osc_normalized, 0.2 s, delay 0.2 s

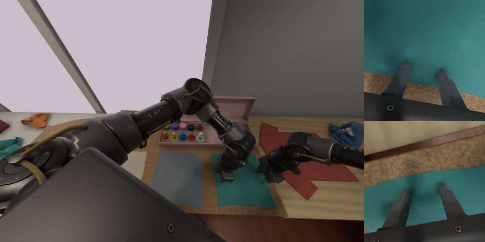R 508 -199 813, 0 0 -100, -88 -48 0, 46. L 408 -21 813, 0 0 -100, -88 -48 0, 45. Base. Head 30 47. Camera 118 40 1461, 59 34 -73, 50 -87 0

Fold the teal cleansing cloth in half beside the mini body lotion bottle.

[0.000, 0.000, 0.000, -0.005, -0.001, 0.001, 0.29, 0.000, 0.000, 0.003, 0.001, -0.002, -0.007, 0.31, 0.000, 0.000, 0.000, 0.000, 0.000]
